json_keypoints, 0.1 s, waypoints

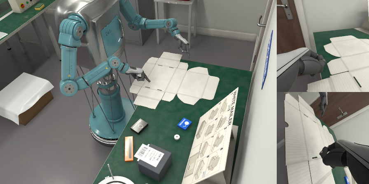R 352 -130 846, 27 -14 -95, 77 62 13, 0, tips 34 79 93, 21 103 125, 5 40 64. L 491 218 842, 0 -60 -80, -99 -13 9, 0, tips 33 -79 93, 21 -103 125, 5 -40 64. Base. Camera 907 -1127 1880, -36 62 -69, 91 41 -10
{"right": {"points": [319.9, -113.4, 960.1, 344.6, -136.0, 844.4, 360.1, -123.5, 847.0], "thumb": [33.8, 79.1, 93.2], "index": [20.9, 102.7, 125.2], "middle": [5.4, 40.4, 63.8]}, "left": {"points": [490.9, 290.8, 937.8, 481.5, 217.1, 843.0, 501.2, 219.7, 841.1], "thumb": [33.4, -79.3, 92.7], "index": [21.3, -103.0, 125.1], "middle": [5.3, -40.1, 63.8]}, "base": [0.0, 0.0, 0.000]}

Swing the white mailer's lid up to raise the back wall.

{"right": {"points": [280.5, -83.1, 955.0, 315.0, -108.6, 842.5, 327.4, -93.1, 844.5], "thumb": [34.0, 79.4, 93.2], "index": [20.9, 105.3, 124.3], "middle": [5.4, 40.4, 63.5]}, "left": {"points": [515.2, 312.3, 923.4, 505.7, 219.2, 847.8, 525.3, 222.0, 844.5], "thumb": [33.3, -79.5, 92.5], "index": [22.1, -105.5, 124.2], "middle": [5.3, -40.1, 63.7]}, "base": [0.0, 0.4, 0.000]}
